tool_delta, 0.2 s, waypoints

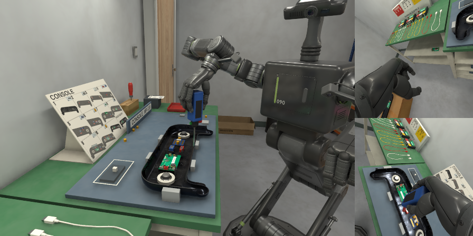R 68 199 707, 1 100 0, -89 0 -46, 36, tips 15 20 124, 21 71 126, 4 72 125, -13 72 120, -28 68 109. L 324 260 357, 0 100 0, 85 0 53, 24, tips 15 -20 125, 15 -74 126, 6 -44 74, -10 -40 66, -21 -39 59. Base. Camera 428, 0 32 95, 100 -1 0

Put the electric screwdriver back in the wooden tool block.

R501501500500500500485t501540485i500480493m501489497r500491497l500500500 L499499501500500500501t500500500i500500500m500500500r500500499l500500499 B465456541
